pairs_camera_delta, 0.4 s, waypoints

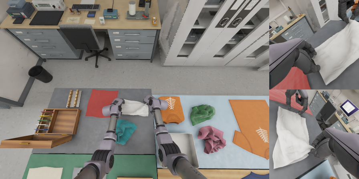R 112 129 955, 1 40 92, -70 -65 30, 0, tips 16 42 122, 21 57 125, 5 53 124, -12 43 56, -28 40 51. L -116 150 961, 14 44 89, -29 88 -38, 38, tips 15 -20 124, 23 -74 126, 5 -73 125, -11 -40 66, -27 -37 59. Base. Camera 1772, 0 -41 -91

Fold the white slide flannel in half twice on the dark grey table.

R: position x=-1 y=+0 z=+1 rotation rx=-0.4 ry=-0.2 rz=+0.5 thumb thumb_x=+3 thumb_y=+21 thumb_z=-10 index index_x=-1 index_y=-15 index_z=-6 middle middle_x=+0 middle_y=-11 middle_z=-6 ring ring_x=+0 ring_y=-1 ring_z=+1 little little_x=+0 little_y=-1 little_z=+1 | L: position x=+0 y=+7 z=+10 rotation rx=+0.1 ry=-0.1 rz=-0.5 grip=+1 thumb thumb_x=+0 thumb_y=+1 thumb_z=+0 index index_x=+0 index_y=+0 index_z=+0 middle middle_x=+0 middle_y=-1 middle_z=+1 ring ring_x=+0 ring_y=+0 ring_z=+0 little little_x=+0 little_y=+0 little_z=+0 | base forward=+0 left=+0 turn_left=+0.0
